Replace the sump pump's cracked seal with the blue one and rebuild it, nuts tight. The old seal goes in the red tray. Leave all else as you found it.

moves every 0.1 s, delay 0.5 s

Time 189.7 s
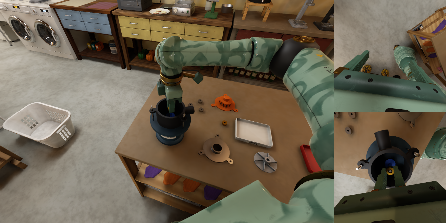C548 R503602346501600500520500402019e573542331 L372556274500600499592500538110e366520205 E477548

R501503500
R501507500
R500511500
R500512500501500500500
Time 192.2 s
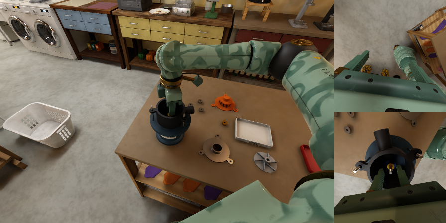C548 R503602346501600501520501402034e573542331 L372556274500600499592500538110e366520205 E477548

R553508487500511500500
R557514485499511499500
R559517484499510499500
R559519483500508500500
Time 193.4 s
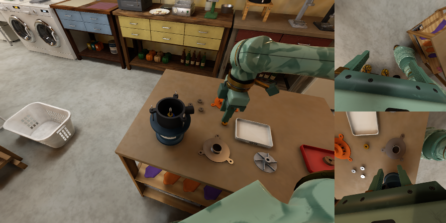C548 R552597332500600501484501401038e617538301 L372556274501600500592500538110e366520205 E477548

R545532477500510500500e506500456
R538532480500510500500
R527530484500510500500
R517523490500508499500
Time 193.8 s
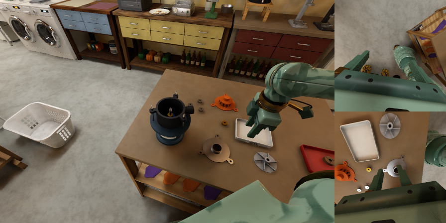C548 R575608322501600501474501404038e629538277 L372556274501600500592500538110e366520205 E477548

R509514496500505499500
R503507499500503500500
hold
hold
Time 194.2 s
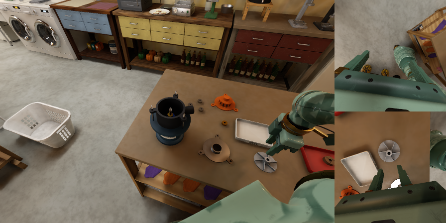C548 R593621313500600501461501408038e633538258 L372556274500600500592500538110e366520205 E477548

hold
R500503500
R500507500
R500513501e500505506
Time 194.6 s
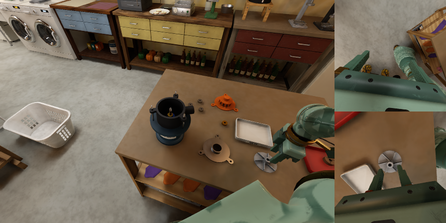C548 R598628310501600501453501412038e633538256 L372556274500600499592500538110e366520205 E477548

R500518501
R500518501
R500515500
R500510500e499497511
R500505499e499496508
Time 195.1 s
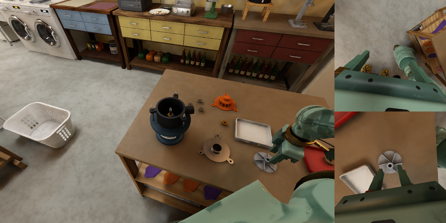C548 R598630310501600501453501412038e633538257 L372556274500600500592500538110e366520205 E477548

R500502499e499498505
hold
hold
R501500500500500500462
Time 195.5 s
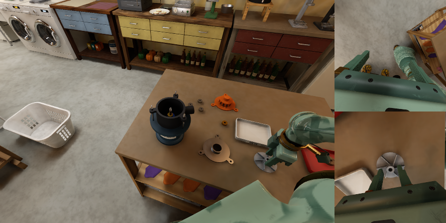C548 R598637310501600501453501412038e632540262 L372556274500600499592500538110e366520205 E477548

hold
hold
hold
hold
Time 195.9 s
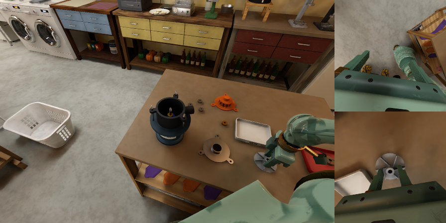C548 R598639310501600501453501412038e632539264 L372556274500600500592500538110e366520205 E477548

hold
R500496500
R499491500
R498481501
R496471502
R489460505e501494489
R482454509e500497496
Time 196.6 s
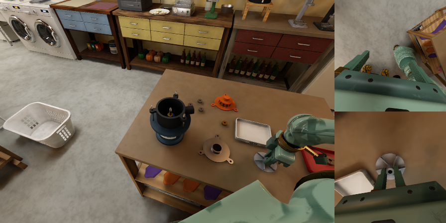C548 R598639310501600501453501412020e632539264 L372556274500600499592500538110e366520205 E477548

R473454514e499497511
R466457518e497498526
R460461520e495502536
R457465521
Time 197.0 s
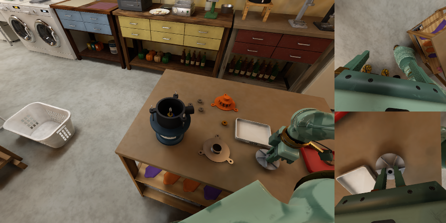C548 R597631311501600501453501412020e632537260 L372556274500600499592500538110e366520205 E477548

R454468522
R451471522
R449474521
R448476520499500500500
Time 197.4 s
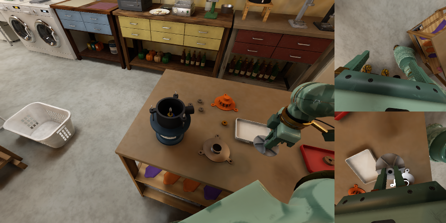C548 R587612317501600501452501412020e632536264 L372556274500600500592500538110e366520205 E477548

R447477519
R446479518500499500500e460495551
R446481517
R446482516
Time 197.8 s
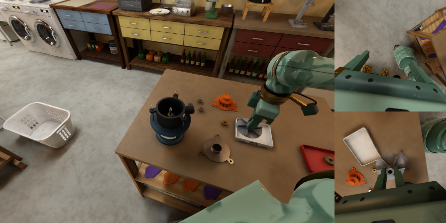C548 R571600325501600501452501412020e627537284 L372555274500600499592500538110e366520205 E477548

R444485515
R444487514
R446491513
R451496511
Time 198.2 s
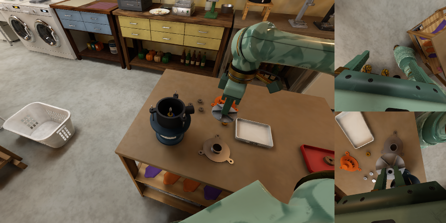C548 R545589334501600500452501412020e612537308 L372555274500600499592500538110e366520205 E477548

R461502509
R473507506
R485508504
R494506502
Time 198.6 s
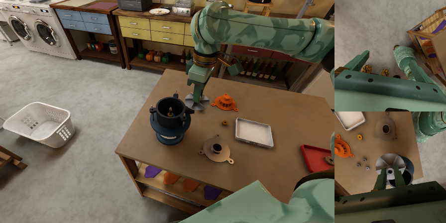C548 R522582341502600500453501412020e591533324 L372555274500600499592500538110e366520205 E477548

R499503501
R500501500
hold
hold
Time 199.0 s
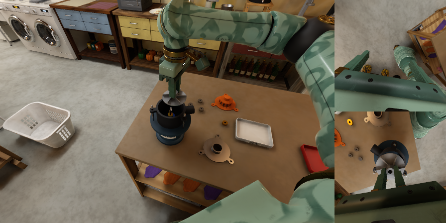C548 R504582345502600500453501412020e575532330 L372555274500600499592500538110e367520205 E477548

R501502499
R501506499
R500513500
R500518500
R500521500
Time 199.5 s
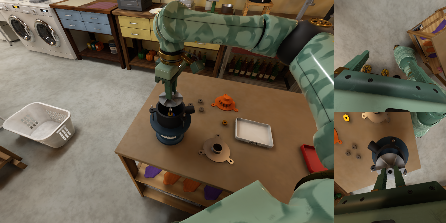C548 R502584346501600501453501412020e573533331 L372555274500600499592500538110e366520205 E477548

R501521500
R501518500
R501515499
R500511499
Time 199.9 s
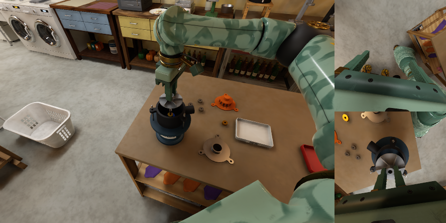C548 R502587346501600501453501412020e573535331 L372555274500600500592500538110e366520205 E477548

R500509500
R500506500
R500504500
R500502499
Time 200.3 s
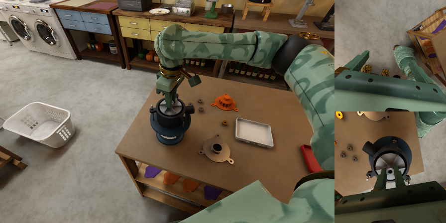C548 R503596346501600501453501412020e573540331 L372555274500600499592500538110e366520205 E477548

hold
hold
hold
R500502500
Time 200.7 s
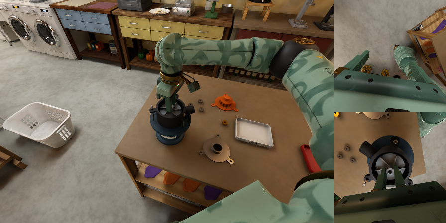C548 R503600346501600501453501412020e573543330 L372555274500600499592500538110e366520205 E477548

R500506500
R500509500
R501510500
R500508500
R500504500
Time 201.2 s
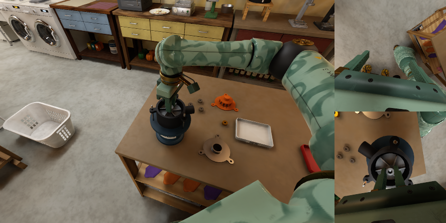C548 R502601346501600501453501412020e573543330 L372555274500600499592500538110e366520205 E477548

R500501500
hold
hold
R500501500500500500516
